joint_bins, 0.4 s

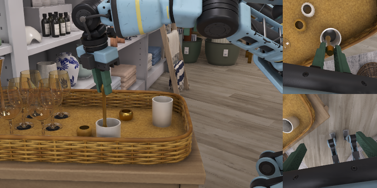R joints 157 0 -85 75 -62 102 -101, 469 63 310, 0 0 -100, 0 -100 0, 110. L joints -9 131 24 55 140 -90 62, 563 540 201, -5 -21 -98, -97 26 0, 20. Torso joints 230. Camera 93 1291 483, 41 -86 -32, -90 -43 1

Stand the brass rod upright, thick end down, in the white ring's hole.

128 128 128 128 128 128 128 255 130 136 144 108 124 105 135 0 128
